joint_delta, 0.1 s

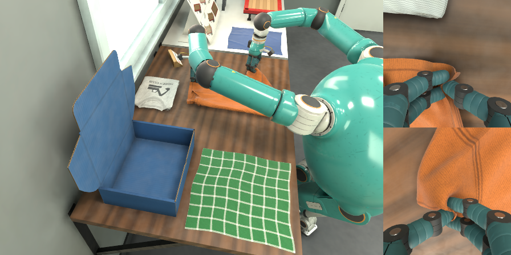R joints 122 47 -71 96 97 -96 -25, 513 -39 53, 0 -1 -100, -19 98 -1, 0, tips 0 -1 140, 12 7 145, -12 4 144. L joints 125 59 -87 70 -77 84 -10, 647 204 30, 3 -3 -100, 66 -75 5, 0, tips 0 4 141, 12 -5 144, -12 -8 145. Torso joints 314. Base. Camera -168 923 825, 53 -45 -72, -64 -77 1

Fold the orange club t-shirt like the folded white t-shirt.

R518490501500500481489500t500519487i500478489m500482489 L497519509522502483500500t500479486i500520489m500520489 B500500500
